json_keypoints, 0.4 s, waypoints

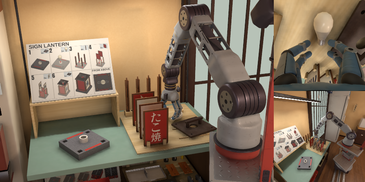R 548 -498 852, 0 2 -100, -89 45 1, 46, tips 19 -31 146, 18 31 146, -18 31 147, -18 -31 146. Base. Camera 372 1147 1621, 20 -91 -36, -98 -20 -3
{"arm": {"points": [547.7, -500.0, 972.3, 577.3, -512.9, 852.2, 518.5, -483.4, 852.5], "thumb": [18.5, -31.0, 146.2], "index": [18.4, 30.7, 146.3], "middle": [-18.4, 31.2, 146.6], "ring": [-18.4, -31.1, 146.3]}, "base": [0.0, 0.0, 0.000]}

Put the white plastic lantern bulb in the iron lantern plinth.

{"arm": {"points": [504.9, -564.5, 1006.8, 552.6, -550.6, 892.9, 495.7, -519.4, 891.4], "thumb": [18.5, -30.3, 146.0], "index": [18.4, 30.2, 146.2], "middle": [-18.4, 30.2, 146.6], "ring": [-18.4, -30.1, 146.3]}}
